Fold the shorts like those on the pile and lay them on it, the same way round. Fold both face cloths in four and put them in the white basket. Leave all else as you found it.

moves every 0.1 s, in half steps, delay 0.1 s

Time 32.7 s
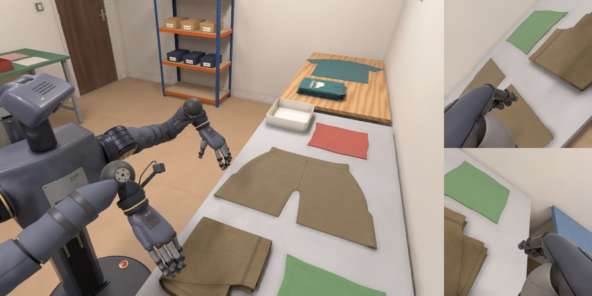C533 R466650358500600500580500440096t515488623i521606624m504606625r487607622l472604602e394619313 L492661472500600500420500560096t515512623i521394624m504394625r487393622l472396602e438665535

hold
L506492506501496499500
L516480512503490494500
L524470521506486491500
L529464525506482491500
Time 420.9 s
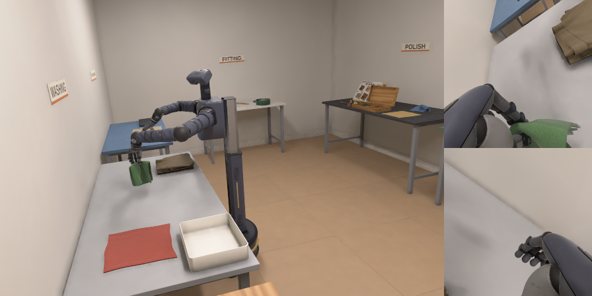C516 R346650860500600500401500484065t515507624i521587625m504587625r487587621l472590609e404602938 L354659739500600500553500415005t516470625i523449626m507450626r487452621l472451609e436602686

hold
hold
hold
hold
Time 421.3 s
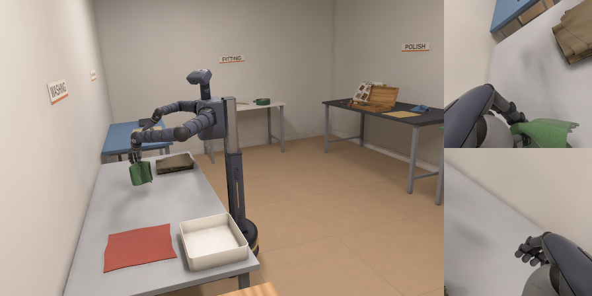C516 R346650860501600500401501484065t515507624i521587625m504587625r487587621l472590609e404602938 L354659739500600500553500415005t516470625i523449626m507450626r487452621l472451609e436602686

hold
hold
hold
hold
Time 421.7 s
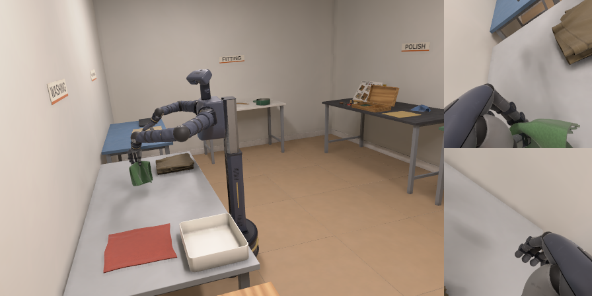C516 R346650860501600500401501484065t515507624i521587625m504587625r487587621l472590609e404602938 L354659739500600500553500415005t516470625i523449626m507450626r487452621l472451609e436602686

hold
hold
hold
hold
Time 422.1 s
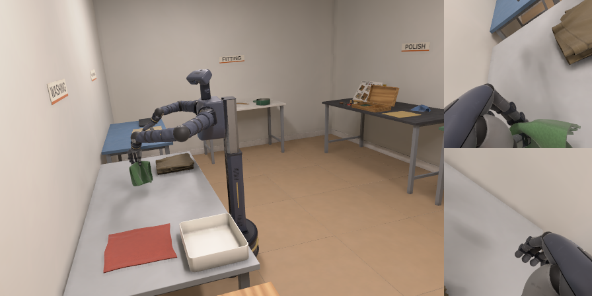C516 R346650860501600500401501484065t515507624i521587625m504587625r487587621l472590609e404602938 L354659739500600500553500415005t516470625i523449626m507450626r487452621l472451609e436602686

hold
hold
hold
hold
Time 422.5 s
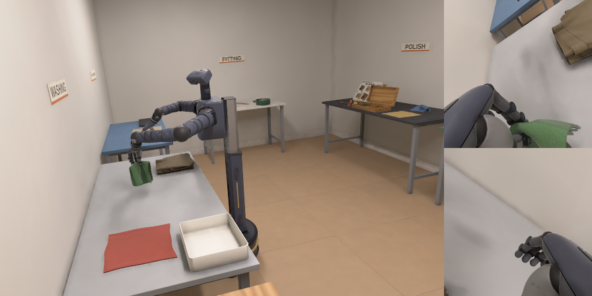C516 R346650860501600500401501484065t515507624i521587625m504587625r487587621l472590609e404602938 L354659739500600500553500415005t516470625i523449626m507450626r487452621l472451609e436602686

hold
hold
hold
hold
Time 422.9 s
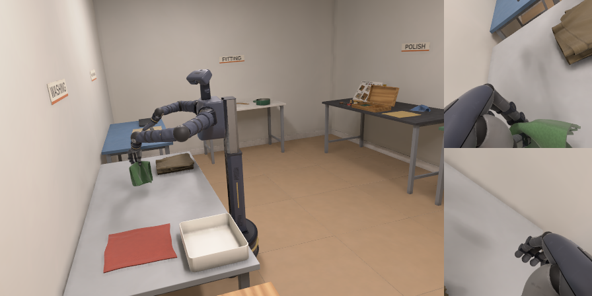C516 R346650860501600500401501484065t515507624i521587625m504587625r487587621l472590609e404602938 L354659739500600500553500415005t516470625i523449626m507450626r487452621l472451609e436602686

hold
L510494499500502500500
L518486498500504500500
L526482497500506500500
L530480497500508500500
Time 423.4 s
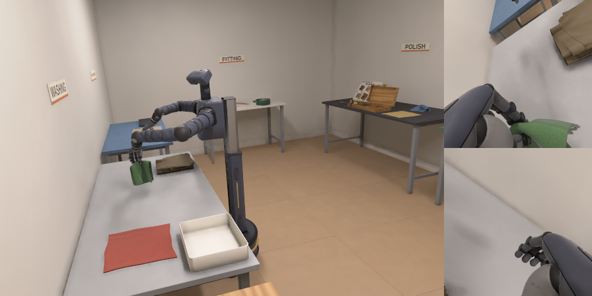C516 R346650860501600500401501484065t515507624i521587625m504587625r487587621l472590609e404602938 L356657739500600500551500414005t516470625i523449626m507450626r487452621l472451609e438601684

L534478494500508500500
L536476494500508500500
L538474494500508500500t503465485
L540472493500510500500
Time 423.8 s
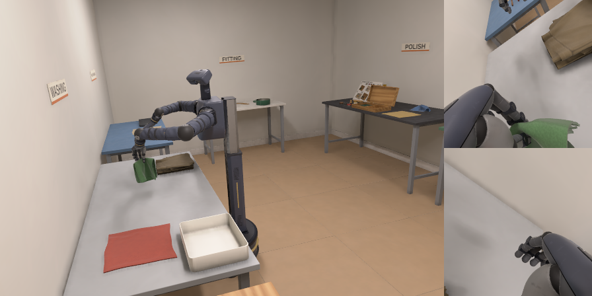C516 R346650860501600500401501484065t515507624i521587625m504587625r487587621l472590609e404602938 L364652738500600500546500411005t516470625i523449626m507450626r487452621l472451609e445600682

L542472495500510498500
L544472495500510498500
L541472493500510500500
L540472493500510500500
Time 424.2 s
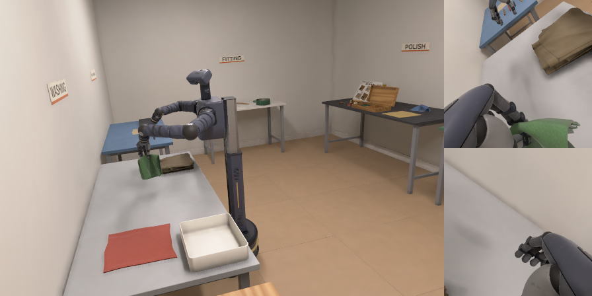C516 R346650860501600500401501484065t515507624i521587625m504587625r487587621l472590609e404602938 L373646737500600500539500408005t517470625i523449626m507450626r487452621l472451609e452599680

L540474495500510498500
L538476496500510498500
L534478494500508500500
L530480497500508500500
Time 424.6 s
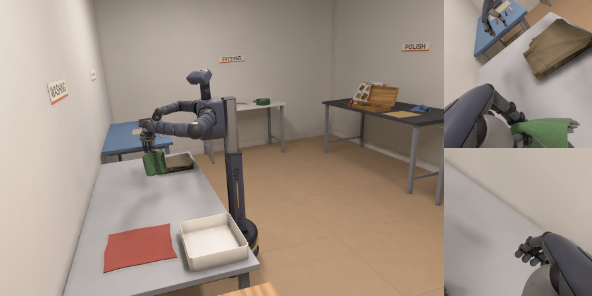C516 R346650860501600500401501484065t515507624i521587625m504587625r487587621l472590609e404602938 L381641736500600500532500405005t517470625i523449626m507450626r487452621l472451609e458598679

L526482497500506498500
L522484497500504498500
L512492497
L504498500500502500500
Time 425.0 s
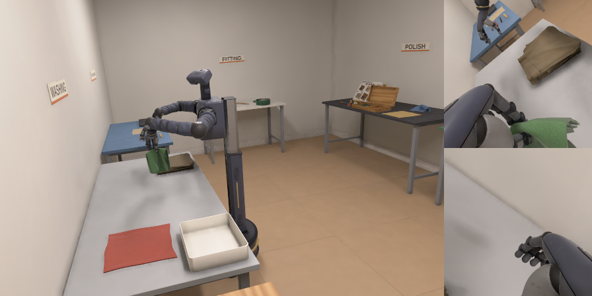C516 R346650860501600500401501484065t515507624i521587625m504587625r487587621l472590609e404602938 L386637735500600500529500404005t518470625i523449626m507450626r487452621l472451609e461597678

hold
hold
hold
B500500501
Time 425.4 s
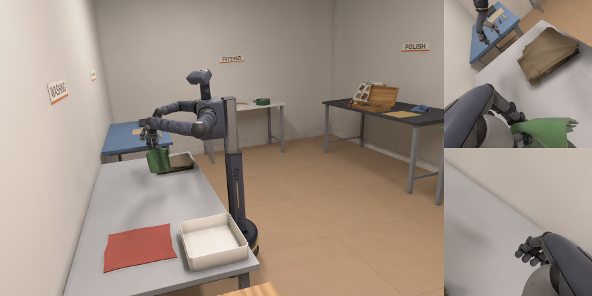C516 R346650860501600500401501484065t515507624i521587625m504587625r487587621l472590609e404602938 L386637735500600500528500404005t518470625i523449626m507450626r487452621l472451609e461597678

B500500505
B500500511
B500500518
B500500524
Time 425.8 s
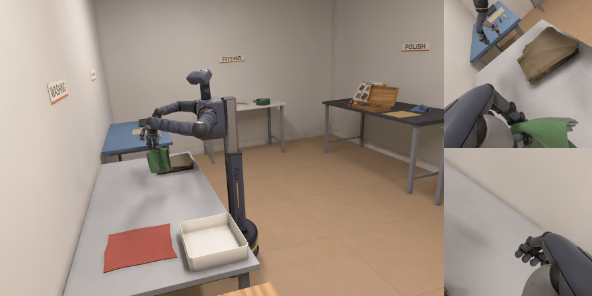C516 R345650857501600500402501482065t515507624i521587625m504587625r487587621l472590609e400602936 L388637733500600500530500405005t518470625i523449626m507450626r487452621l472451609e465597678

R500500498 L502500498 B500500530
B500500536
B500500541
B500500547
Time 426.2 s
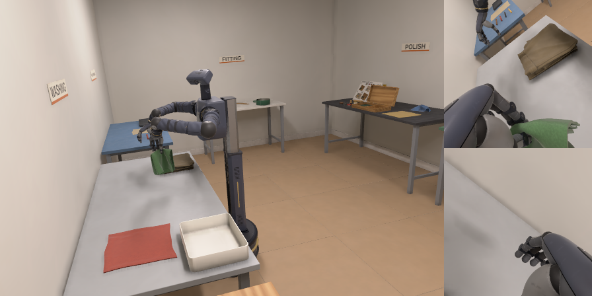C516 R342650844501600500404501473065t515507624i521587625m504587625r487587621l472590609e388602927 L397637724500600500539500408005t517470625i523449626m507450626r487452621l472451609e480597677

B500500552
R502498498 B500500557
L502500498m498510494 B500500561
B500500565
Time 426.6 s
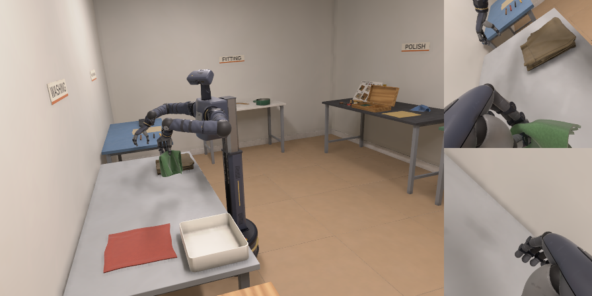C516 R340650821501600500409501458065t515507624i521587625m504587625r487587621l472590609e371602910 L413637712500600500553500415005t516470625i523449626m507450626r487452621l472451609e504597679

R500500500 L502498500 B500500569
B500500572
B500500576
B500500578
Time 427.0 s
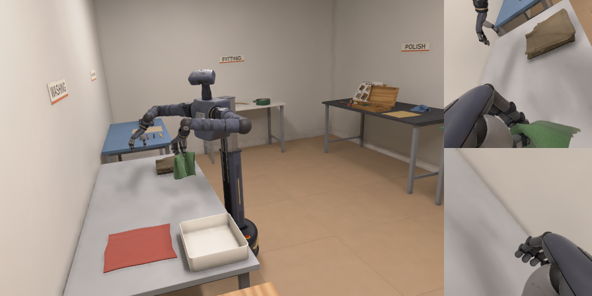C516 R342650792501600500420501439065t515507624i521587625m504587625r487587621l472590609e354602884 L437637701500600500570500429005t514469625i523449626m503450626r487452621l472451609e534597688

R502500500 B500500581
L502500500500498500500 B500500583
B500500584
B500500585
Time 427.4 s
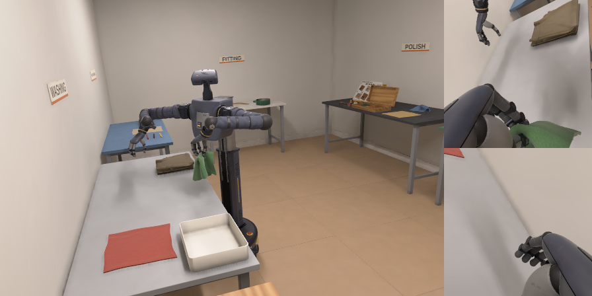C516 R353650759500600500438501422065t515507624i521587625m504587625r487587621l472590609e342602851 L468637694500600500586500449005t512469624i523450626m503449626r487452621l472451609e564597706

R500498500 Lt507465486 B500500586
B500500586
B500500585
R500500500498498500500 B500500584
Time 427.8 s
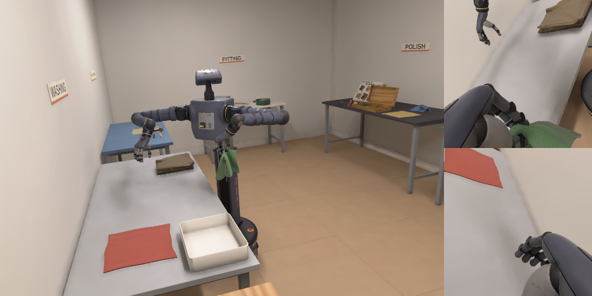C516 R372650729500600501460501408065t515507624i521587625m504587625r487587621l472590609e338602815 L500637695500600500596500472005t510469624i523450626m503448626r487452622l472451609e590597732

B500500583
R500500502500500500500 Li496519491m502512494 B500500581
B500500579
B500500577
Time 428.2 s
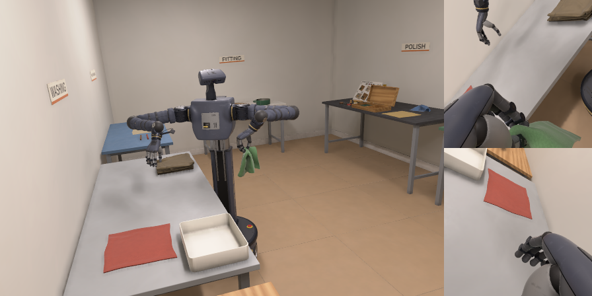C516 R398650705500600500484500401065t515507624i521587625m504587625r487587621l472590609e343603781 L530637704500600500600500497005t509469624i522451625m506448627r487451622l472451609e608597761

Lt510464485m498513493 B500500574
B500500569
B500500565
L498498500 B500500561
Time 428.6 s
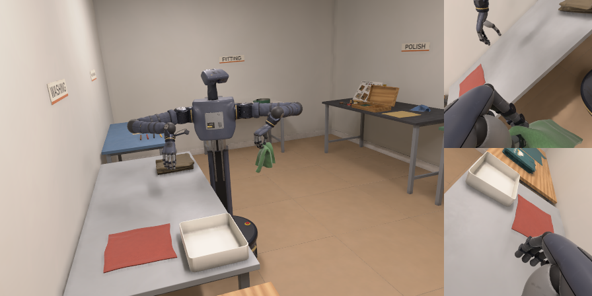C516 R425650690500600500506500400065t515507624i521587625m504587625r487587621l472590609e354602753 L553637718500600500598500519004t507469624i522452625m505448627r487451622l472451609e618597790

R498500500 Lm500514493 B500500557
B500500552
R498500500 B500500547
L498500500 B500501542
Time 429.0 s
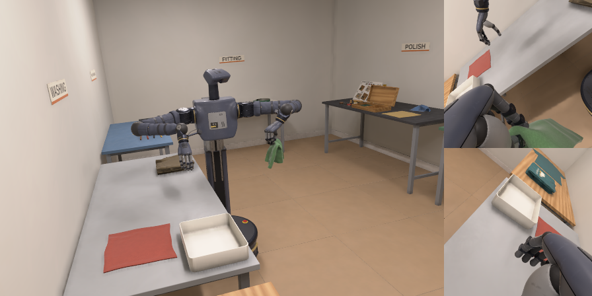C516 R447650683500600500523500403065t515507624i521587625m504587625r487587621l472590609e366602734 L569637732500600500594500535004t506469624i521453625m507448627r487451622l472451609e620597813

R498500502 Lt512464486 B500501536
B500501530
R498500500 B500501524
L498500498 B500501518
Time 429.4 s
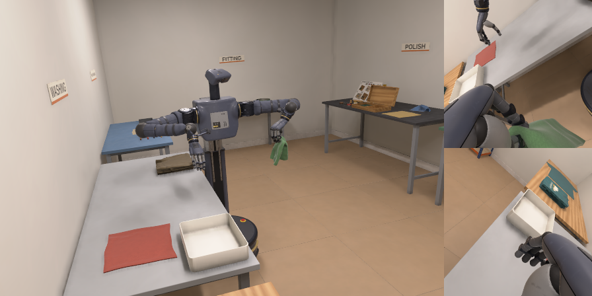C516 R461650680500600500533500405065t515507624i521587625m504587625r487587621l472590609e375602724 L577637742500600500590500544004t506469624i521453625m508448627r487450622l472451609e620597826

R496500500 B499501512
B500501506
B502501502
B506501499
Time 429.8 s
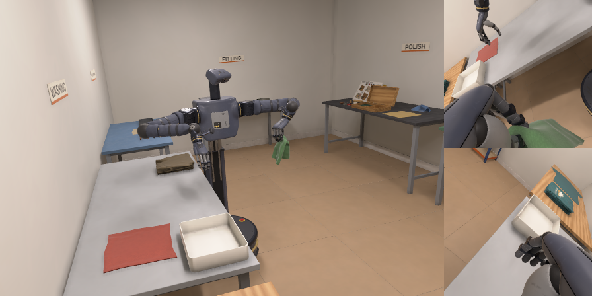C516 R465650680500600500536500407065t515507624i521587625m504587625r487587621l472590609e377602721 L580637745500600500588500547004t506469624i521453624m508447627r487450622l472451609e620597829

B512501499
L502500496 B518500498
B523500497
B529500497
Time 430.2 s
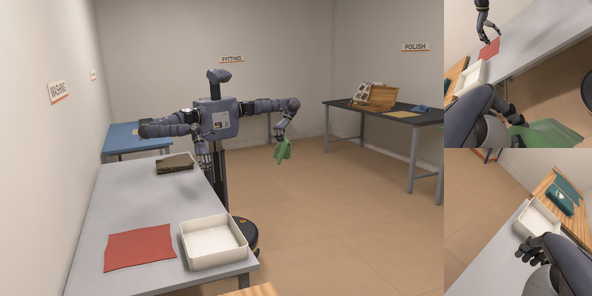C516 R468649675500600500536500407065t515507624i521587625m504587625r487587621l472590609e380602714 L582637740500600500588500548004t506469624i521453624m508447627r487450622l472451609e623597823

B534500497
B539500497
B544500497
B549500498
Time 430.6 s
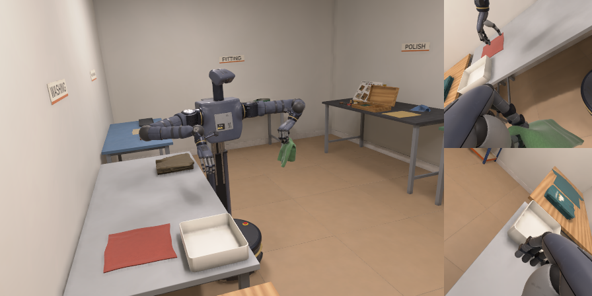C516 R473649660500600500536500407065t515507624i521587625m504587625r487587621l472590609e386602699 L587637725500600500588500548004t506469624i521453624m508447627r487450622l472451609e629597807

B553500498
B557500498
B561500499
B564500499
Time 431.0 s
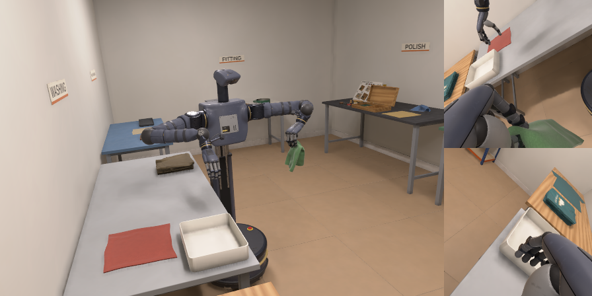C516 R482650638500600500536500407065t515507624i521587625m504587625r487587621l472590609e395602676 L596637703500600500588500548004t506469624i521453624m508447627r487450622l472451609e637597785

B566499499
B569499499
B571500501
B572500502
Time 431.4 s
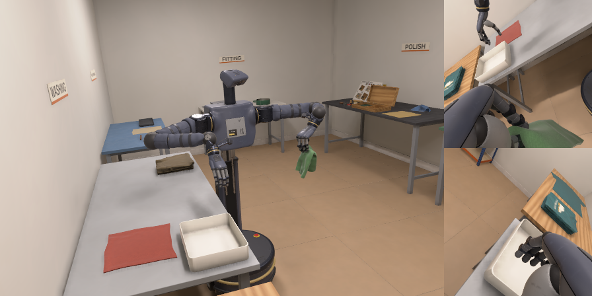C516 R492650610500600500536500407065t515507624i521587625m504587625r487587621l472590609e405602648 L606637676500600500588500548004t506469624i521453624m508447627r487450622l472451609e648597757

B573500500
B574499500
B574500501
B574500502
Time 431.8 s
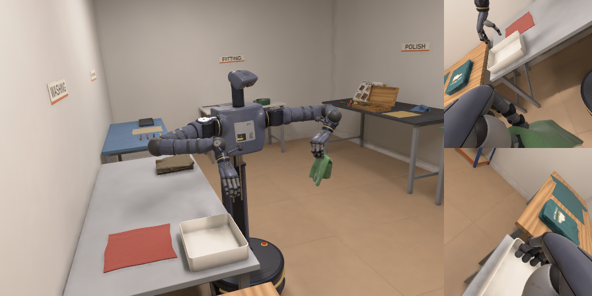C516 R504650581500600500536500407065t515507624i521587625m504587625r487587621l472590609e417602618 L618637646500600500588500548004t506469624i521453624m508447627r487450622l472451609e659597727

B573500502
B572500501
B571500502
B568500501
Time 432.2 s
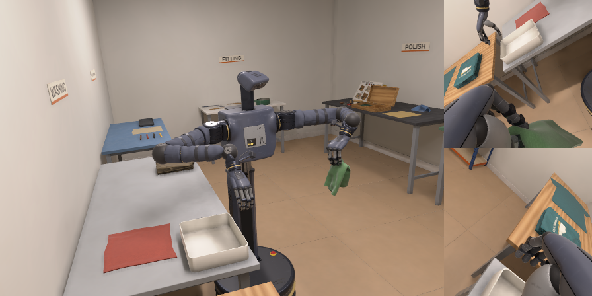C516 R516650551500600500537500407065t515507624i521587625m504587625r487587621l472590609e429602588 L630637617500600500588500548004t506469624i521453624m508447627r487450622l472451609e671597698

B565500501
B563500501
B560500501
B556500501
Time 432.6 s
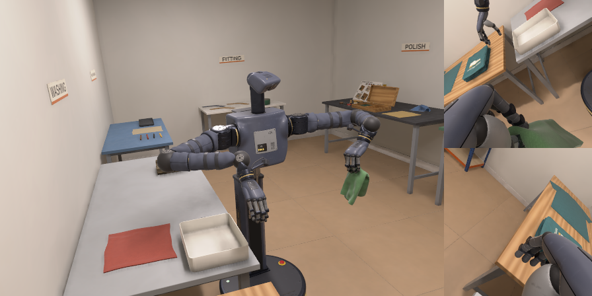C516 R527650524500600500537500407065t515507624i521587625m504587625r487587621l472590609e439602562 L640637591500600500588500548004t506469624i521453624m508447627r487450622l472451609e681597673

B552500501
B547500501
B542500501
B538500501
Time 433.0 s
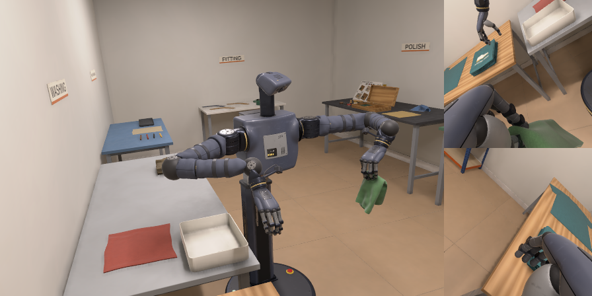C516 R535650504500600500537500407065t515507624i521587625m504587625r487587621l472590609e447602542 L649637570500600500587500549004t506469624i521453624m508447627r487450622l472451609e688597654

B533500500
B527500500
B522500500
B516500501
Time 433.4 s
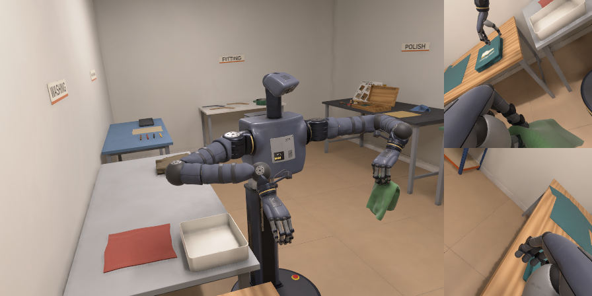C516 R540650491500600501537500407065t515507624i521587625m504587625r487587621l472590609e451602531 L654637558500600500587500549004t506469624i521453624m508447627r487450622l472451609e693597642

B510500501
B505500501
hold
hold
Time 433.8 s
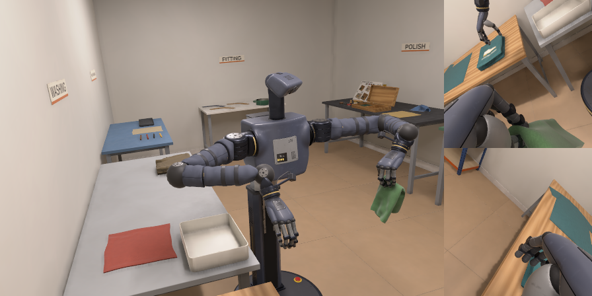C516 R542650488500600500537500407065t515507624i521587625m504587625r487587621l472590609e453602528 L655637554500600500587500549004t506469624i521453624m508447627r487450622l472451609e694597640

hold
hold
hold
hold
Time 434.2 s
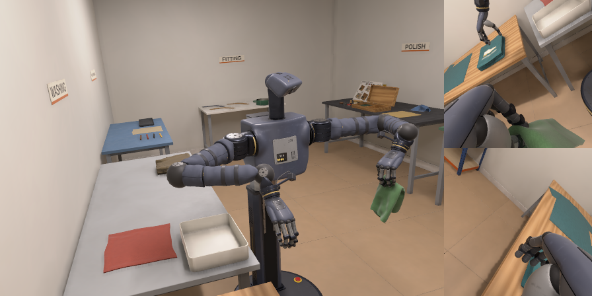C516 R542650488500600500537500407065t515507624i521587625m504587625r487587621l472590609e453602528 L655637555500600500587500549004t506469624i521453624m508447627r487450622l472451609e694597640

hold
hold
hold
hold
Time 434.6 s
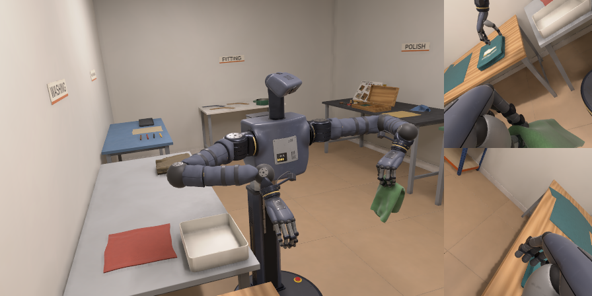C516 R542650488500600500537500407065t515507624i521587625m504587625r487587621l472590609e453602528 L655637555500600500587500549004t506469624i521453624m508447627r487450622l472451609e694597640

hold
hold
hold
hold
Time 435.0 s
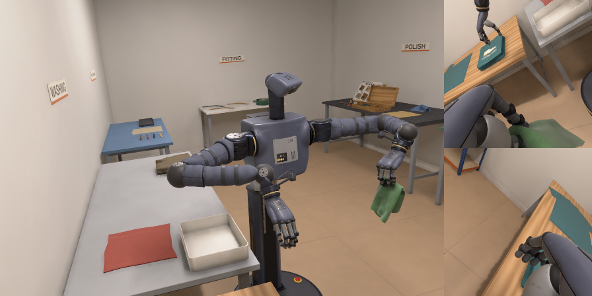C516 R542650488500600500537500407065t515507624i521587625m504587625r487587621l472590609e453602528 L655637555500600500587500549004t506469624i521453624m508447627r487450622l472451609e694597640

hold
B500500498
B500500495
B500500489
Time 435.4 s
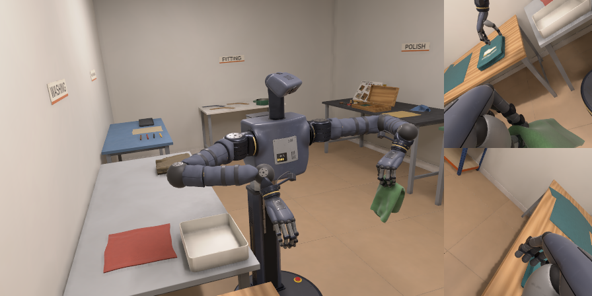C516 R541650488500600500537500407065t515507624i521587625m504587625r487587621l472590609e452602528 L655637554500600500587500549004t506469624i521453624m508447627r487450622l472451609e694597639

B500500482
B500500476
B500500471
R498500500 L498500498 B500500465
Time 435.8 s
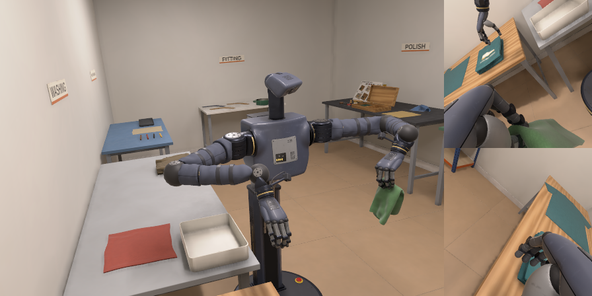C516 R533650489500600500532500405065t515507624i521587625m504587625r487587621l472590609e446602535 L651637549500600500590500544004t506469624i521453624m508447627r487450622l472451609e694597630

B500500459
R498500500 B500500454
B500500450
R498500500 B500500445
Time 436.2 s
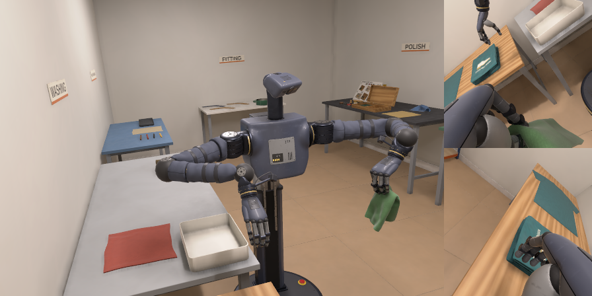C516 R516650493500600500519500402065t515507624i521587625m504587625r487587621l472590609e434602551 L640637537500600500595500532004t507469624i521453625m508447627r487450622l472451609e693597610

L498498500 B500500440
Lt511464485 B500500435
R498500502 B500500431
B500500428
